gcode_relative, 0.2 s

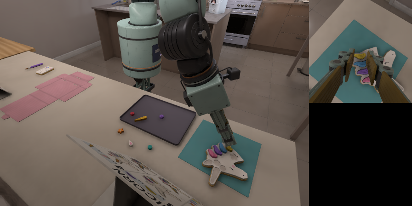R 697 -532 79, 45 21 -87, 43 -90 0, 31. Camera 677 -951 486, -40 67 -62, 86 51 0

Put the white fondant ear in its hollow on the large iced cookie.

G91 G1 X-14.9 Y-7.6 Z2.0 A0.0 B-0.2 C-8.1 S30.9
